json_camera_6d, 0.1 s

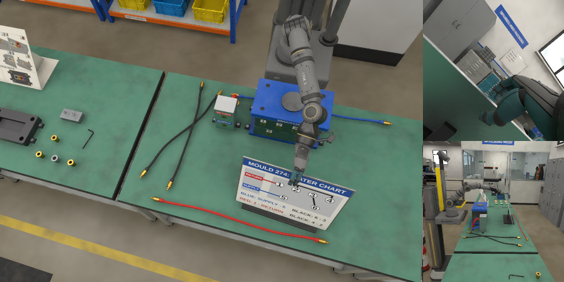R 273 120 1016, -11 73 67, -38 60 -71, 37, tips 13 15 104, 18 64 105, 3 65 105. Base. Camera 1268, -7 -40 -91
{"arm": {"position": [0.273, 0.120, 1.016], "rotation": [0.919, 0.332, -0.214, -0.380, 0.596, -0.707], "gripper": 0.037, "thumb": [0.013, 0.015, 0.104], "index": [0.018, 0.064, 0.105], "middle": [0.003, 0.065, 0.105]}, "base": [0.000, 0.000, 0.000]}

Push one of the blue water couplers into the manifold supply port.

{"arm": {"position": [0.274, 0.104, 0.997], "rotation": [0.919, 0.332, -0.213, -0.380, 0.596, -0.708], "gripper": 0.040, "thumb": [0.013, 0.013, 0.104], "index": [0.018, 0.065, 0.105], "middle": [0.003, 0.066, 0.105]}, "base": [0.000, 0.000, 0.000]}
